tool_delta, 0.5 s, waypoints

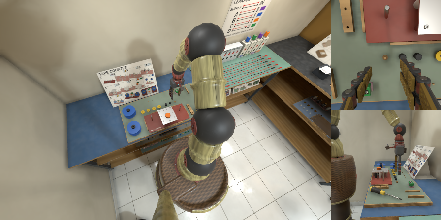R 81 819 598, -1 100 -1, -92 -1 -38, 55. Camera 1728, 0 87 49, 100 0 0

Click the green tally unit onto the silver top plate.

R424433526501500500500
